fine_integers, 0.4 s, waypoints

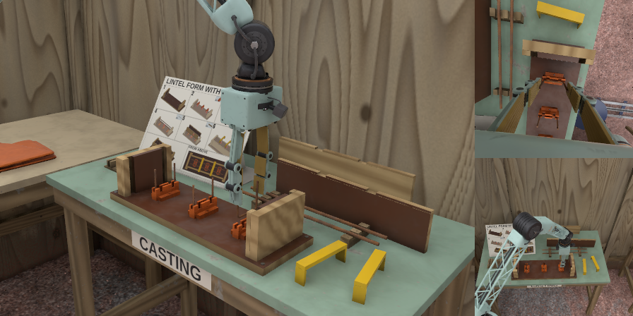R 555 -580 986, 0 1 -100, -100 0 0, 72. Base. Camera -268 -1282 1462, 70 63 -35, 67 -74 2
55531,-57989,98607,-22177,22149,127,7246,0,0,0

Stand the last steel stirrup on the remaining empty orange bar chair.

55586,-58030,97951,-22212,22167,47,6482,13,-1,-1
